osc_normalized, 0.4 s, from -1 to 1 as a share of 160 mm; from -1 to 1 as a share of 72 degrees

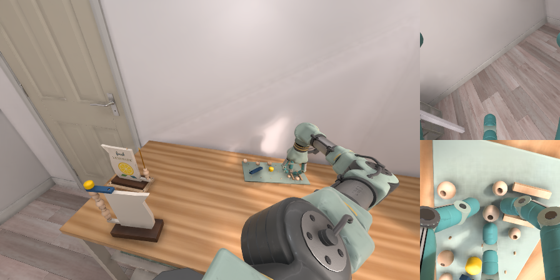R 63 -799 804, 3 -12 -99, -21 97 -12, 27, tips 0 -22 147, 19 11 147, -18 11 147. L 379 486 1234, 97 4 -25, 6 -100 4, 142, tips 0 82 147, 71 -41 147, -71 -41 147. Base. Head -56 33. Camera 71 -75 1372, 47 -70 -54, -83 -56 0

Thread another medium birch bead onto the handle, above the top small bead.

[0.000, 0.000, 0.000, 0.000, 0.000, 0.000, 0.77, 0.000, 0.035, 0.000, -0.031, -0.017, 0.000, 0.026, -0.017, -0.001, 0.000, 0.002, -0.001, 0.000, 0.000, 0.000, -1.00, 0.000, 0.000, 0.000, 0.000, 0.000, 0.000, 0.000, 0.000, 0.000, 0.000, 0.000, 0.000, 0.000, 0.000]
